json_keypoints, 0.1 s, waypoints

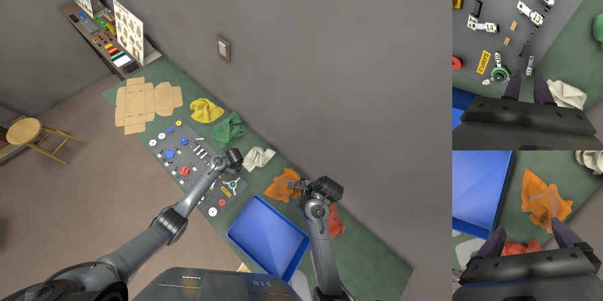R 300 -331 204, 0 0 -100, 100 0 0, 94. L 430 -18 87, 0 0 -100, 94 -35 -1, 29. Base. Camera 216 3 928, 36 2 -93, 7 -100 0
{"right": {"points": [300.4, -330.5, 323.8, 243.2, -330.5, 203.9, 357.2, -330.9, 203.7]}, "left": {"points": [430.4, -18.1, 207.2, 452.7, -26.5, 87.1, 406.9, -9.2, 87.4]}, "base": [0.0, 0.0, 0.000]}

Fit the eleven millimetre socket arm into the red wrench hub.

{"right": {"points": [299.0, -329.7, 322.8, 241.9, -329.9, 202.8, 355.9, -329.7, 202.7]}, "left": {"points": [434.2, -21.5, 191.1, 457.1, -30.2, 71.1, 410.8, -14.2, 71.1]}, "base": [-0.2, 0.0, 0.001]}
